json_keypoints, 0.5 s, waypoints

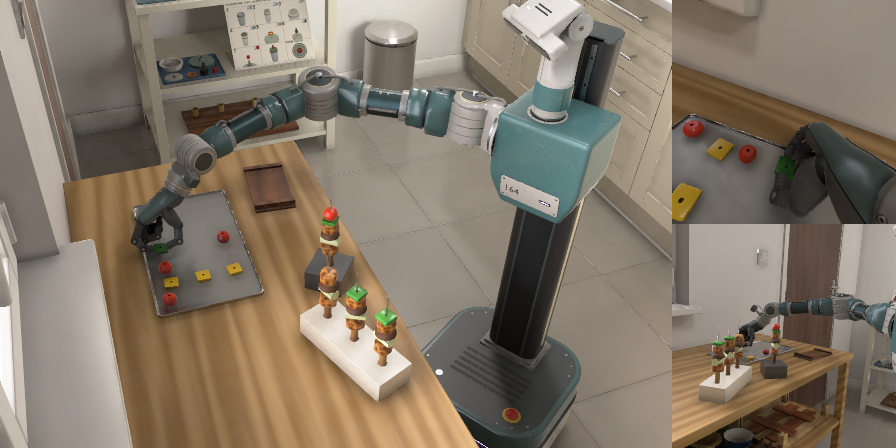R 641 -554 773, 19 29 -94, 82 -57 -1, 13, tips 17 27 107, 18 65 108, 6 44 68, -10 40 61, -21 39 55. Base. Camera 1335 469 1820, -61 -48 -63, -63 78 2
{"arm": {"points": [618.7, -589.1, 886.0, 627.8, -544.8, 773.7, 654.6, -563.5, 773.2], "thumb": [17.4, 26.9, 106.7], "index": [17.6, 65.3, 107.7], "middle": [6.2, 43.9, 68.4], "ring": [-10.2, 40.3, 61.2], "little": [-21.3, 39.1, 54.9]}, "base": [0.0, 0.0, 0.000]}

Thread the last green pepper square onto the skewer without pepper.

{"arm": {"points": [609.0, -515.4, 943.8, 616.1, -471.4, 831.4, 642.0, -486.6, 831.1], "thumb": [17.4, 27.8, 106.1], "index": [17.9, 62.3, 106.7], "middle": [6.2, 43.8, 68.3], "ring": [-10.2, 40.9, 60.6], "little": [-21.2, 40.1, 54.9]}}
